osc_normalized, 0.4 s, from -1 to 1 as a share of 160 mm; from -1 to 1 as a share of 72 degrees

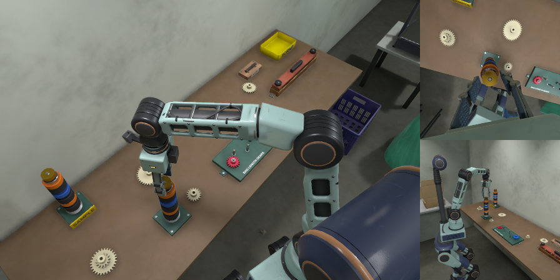R 408 258 266, 0 0 -100, 73 -68 0, 56. Base. Camera -35 397 1071, 49 -33 -80, -55 -84 1

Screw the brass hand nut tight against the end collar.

[-0.001, -0.002, 0.000, 0.001, 0.000, 0.646, 0.19, 0.000, 0.000, 0.000]
